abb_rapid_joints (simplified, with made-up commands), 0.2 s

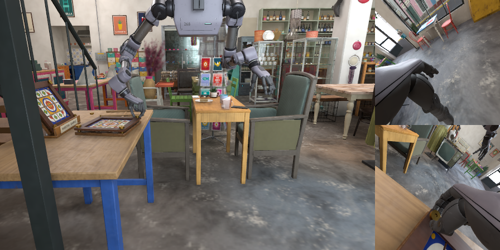R joints -33 41 103 77 -68 -100, 171 -370 834, 0 0 -100, -6 100 0, 22, tips 15 26 124, 22 64 126, 5 63 126, -11 40 66, -27 37 59. L joints -33 -1 133 -19 -67 32, 280 320 983, 0 0 -100, -86 -50 0, 96, tips 15 12 123, 26 -105 124, 5 -106 125, -16 -106 122, -40 -102 103. Torso joints 619. Base. Camera 1579 -94 1162, -96 2 -27, 2 100 -1
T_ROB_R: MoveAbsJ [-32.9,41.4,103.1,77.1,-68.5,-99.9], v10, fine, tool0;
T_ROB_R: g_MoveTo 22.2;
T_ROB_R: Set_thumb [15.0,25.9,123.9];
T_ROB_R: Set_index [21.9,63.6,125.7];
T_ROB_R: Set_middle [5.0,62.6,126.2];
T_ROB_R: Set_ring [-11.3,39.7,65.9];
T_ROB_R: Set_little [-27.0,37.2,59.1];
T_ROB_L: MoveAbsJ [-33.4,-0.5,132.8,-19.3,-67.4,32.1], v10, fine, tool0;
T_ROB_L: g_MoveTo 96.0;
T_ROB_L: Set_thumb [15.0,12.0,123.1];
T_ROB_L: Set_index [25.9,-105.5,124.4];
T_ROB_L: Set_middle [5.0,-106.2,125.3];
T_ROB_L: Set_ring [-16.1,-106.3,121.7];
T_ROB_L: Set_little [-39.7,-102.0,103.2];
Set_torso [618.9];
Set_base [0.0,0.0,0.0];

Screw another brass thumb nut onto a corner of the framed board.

T_ROB_R: MoveAbsJ [-32.9,41.4,103.0,77.1,-68.5,-99.9], v10, fine, tool0;
T_ROB_R: g_MoveTo 5.2;
T_ROB_R: Set_thumb [16.0,42.8,120.9];
T_ROB_R: Set_index [20.9,53.6,123.7];
T_ROB_R: Set_middle [5.0,57.6,123.1];
T_ROB_R: Set_ring [-11.3,39.7,62.9];
T_ROB_R: Set_little [-27.0,37.2,56.1];
T_ROB_L: Set_index [25.9,-105.4,124.4];
Set_base [0.1,-0.1,0.0];
